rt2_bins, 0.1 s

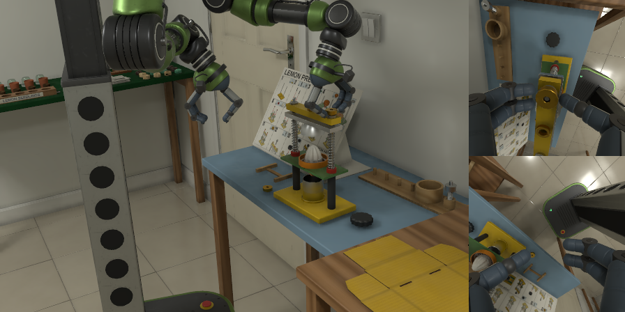R 181 -161 280, 0 0 -100, -90 43 0, 42, tips 0 -30 130, 12 29 131, -12 29 131. L 468 -235 284, 14 5 -99, -94 -32 -15, 31, tips 0 24 129, 12 -23 130, -12 -23 130. Base. Camera -57 -1525 732, 19 91 -37, 97 -23 -7

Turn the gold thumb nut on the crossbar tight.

0 128 128 128 128 128 128 171 128 128 128 128 128 128 128 128 128 128 128 128 128 128 126 211 128 129 128 128 128 128 128 128 128 128 128 128
